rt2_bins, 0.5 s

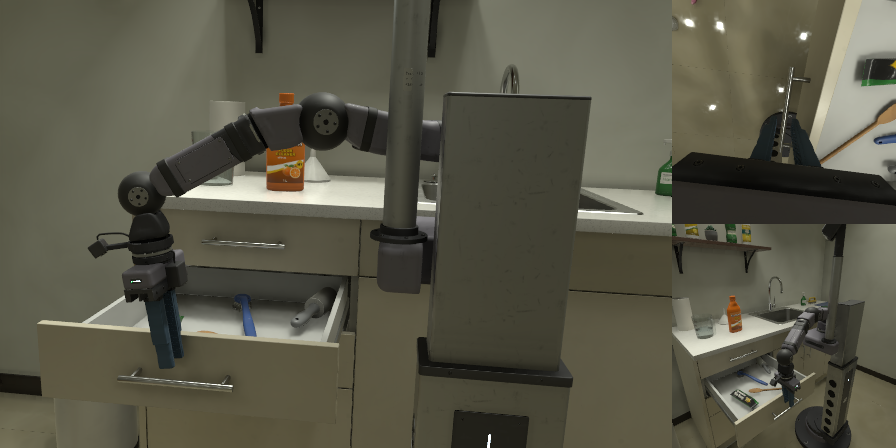R -89 513 88, 3 -14 -99, 100 -2 3, 26. Camera -925 155 492, 98 10 -19, 11 -99 4

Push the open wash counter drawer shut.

0 130 128 122 127 127 131 203
